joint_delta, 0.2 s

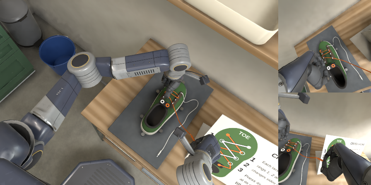R joints 54 82 -70 126 56 -99 90, 442 -175 247, 11 22 -97, 91 -41 1, 0, tips 18 37 107, 19 52 108, 7 45 62, -11 43 56, -22 42 51. L joints 5 85 -68 55 71 -101 53, 546 4 197, -55 -10 -83, -83 -8 56, 5, tips 18 -32 106, 18 -61 108, 6 -43 74, -10 -40 66, -22 -39 59. Torso joints 567. Base. Camera 197 -62 1011, 32 18 -93, 62 -78 6

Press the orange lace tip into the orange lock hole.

R484433471461450599466501t500505498i501494496m500500500r501499500l501500500 L510494504525501499530500t500500499i500500500m500500500r500500500l501500499 T499 B500500500
